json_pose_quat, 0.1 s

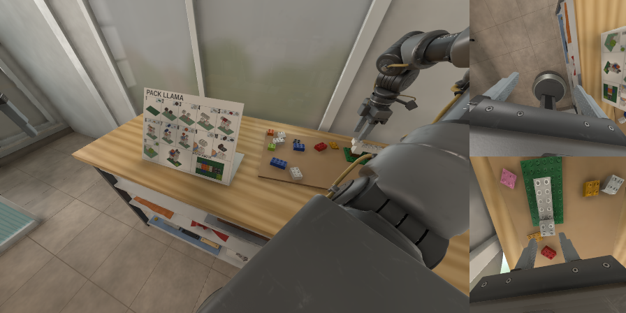R 205 -776 129, 0 0 -100, -63 78 -1, 44. L 608 170 303, 0 0 -100, 0 -100 0, 110. Base. Head -39 43. Camera 114 -52 489, 57 -46 -68, -63 -78 0
{"right": {"position": [0.205, -0.776, 0.129], "rotation": [0.000, -0.335, 0.942, -0.003], "gripper": 0.044}, "left": {"position": [0.608, 0.170, 0.303], "rotation": [0.001, 1.000, 0.000, 0.002], "gripper": 0.110}, "base": [0.000, 0.000, 0.000], "head": [-0.683, 0.750]}

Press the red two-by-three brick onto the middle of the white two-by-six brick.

{"right": {"position": [0.228, -0.765, 0.125], "rotation": [-0.001, -0.411, 0.912, 0.000]}, "left": {"position": [0.608, 0.169, 0.302]}, "head": [-0.680, 0.750]}
